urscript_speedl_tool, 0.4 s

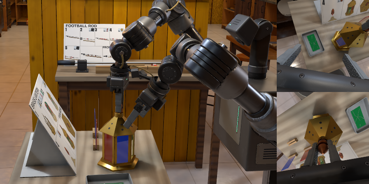R -55 520 1566, 0 100 0, -15 0 -99, 25. L 4 495 1384, -49 84 21, 40 0 92, 110. Camera 1559, 1 28 96, 100 -3 0

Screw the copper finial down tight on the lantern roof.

speedl(in_tool([0.000, 0.000, 0.000, 0.00, 0.00, 1.35]), a=5) # right
rq_move(255) # right
speedl(in_tool([0.000, 0.000, 0.000, 0.00, 0.00, 0.00]), a=5) # left
rq_move(0) # left
